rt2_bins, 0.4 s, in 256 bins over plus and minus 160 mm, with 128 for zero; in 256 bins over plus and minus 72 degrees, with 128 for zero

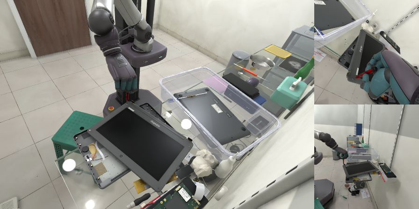R 477 -395 90, 4 -2 -100, 100 1 4, 1, tips 18 35 106, 19 55 108, 7 45 63, -11 44 56, -22 42 51. Camera 878 -664 503, -48 53 -70, 65 75 12

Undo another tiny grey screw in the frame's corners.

0 128 129 128 128 128 154 255 128 128 128 128 128 128 128 128 128 128 128 128 128 128 128
